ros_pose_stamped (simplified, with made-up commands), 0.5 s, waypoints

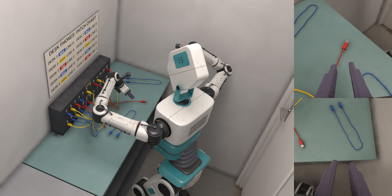R 396 -346 214, 40 8 -91, 20 -98 0, 28. L 481 -35 97, -12 -57 -82, -98 20 1, 28. Camera -560 1135 1472, 46 -59 -66, -72 -68 12
right_pose: {position: {x: 0.3960, y: -0.3465, z: 0.2142}, orientation: {x: -0.973, y: -0.100, z: -0.206, w: 0.019}}
right_gripper: {position: 0.0279}
left_pose: {position: {x: 0.4806, y: -0.0352, z: 0.0966}, orientation: {x: 0.605, y: -0.736, z: 0.190, w: 0.237}}
left_gripper: {position: 0.0279}

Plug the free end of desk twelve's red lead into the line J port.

right_pose: {position: {x: 0.3962, y: -0.3465, z: 0.2144}, orientation: {x: -0.973, y: -0.100, z: -0.206, w: 0.019}}
left_pose: {position: {x: 0.4529, y: -0.1285, z: 0.0534}, orientation: {x: 0.359, y: -0.884, z: 0.113, w: 0.276}}
